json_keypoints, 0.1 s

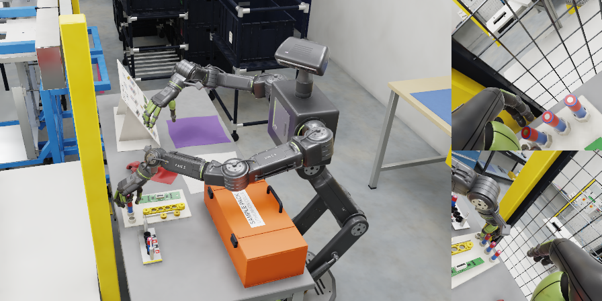R 539 -132 272, 16 8 -98, 85 49 18, 96, tips 15 -12 123, 21 106 124, 4 106 125, -13 107 122, -28 104 102. L 698 73 66, 0 0 -100, -100 0 0, 35, tips 15 -22 124, 24 -72 125, 7 -72 125, -10 -40 66, -21 -39 59. Base. Camera 758 1541 1257, -23 -80 -55, -97 25 3
{"right": {"points": [520.5, -141.8, 390.4, 489.7, -160.2, 262.0, 588.5, -103.0, 282.5], "thumb": [15.0, -12.1, 123.1], "index": [21.1, 105.7, 124.2], "middle": [4.0, 106.4, 125.3], "ring": [-12.5, 106.8, 121.6], "little": [-28.2, 104.4, 102.2]}, "left": {"points": [698.3, 73.5, 186.2, 670.3, 73.5, 66.3, 725.5, 73.3, 66.1], "thumb": [15.3, -21.9, 124.2], "index": [23.9, -72.0, 125.4], "middle": [6.6, -72.2, 125.1], "ring": [-10.0, -40.2, 66.2], "little": [-21.4, -39.2, 59.3]}, "base": [0.0, 0.0, 0.000]}

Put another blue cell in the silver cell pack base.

{"right": {"points": [520.4, -141.3, 390.5, 489.8, -159.9, 262.1, 588.6, -102.7, 282.7], "thumb": [14.9, -12.0, 123.1], "index": [21.1, 105.6, 124.3], "middle": [3.9, 106.3, 125.3], "ring": [-12.6, 106.7, 121.6], "little": [-28.2, 104.3, 102.2]}, "left": {"points": [698.6, 74.7, 183.9, 676.9, 74.5, 64.0, 719.4, 74.4, 63.8], "thumb": [15.4, -26.9, 124.2], "index": [23.9, -69.0, 125.4], "middle": [6.6, -70.2, 125.1], "ring": [-10.0, -40.2, 65.2], "little": [-20.4, -39.2, 59.3]}, "base": [0.2, 0.2, 0.000]}
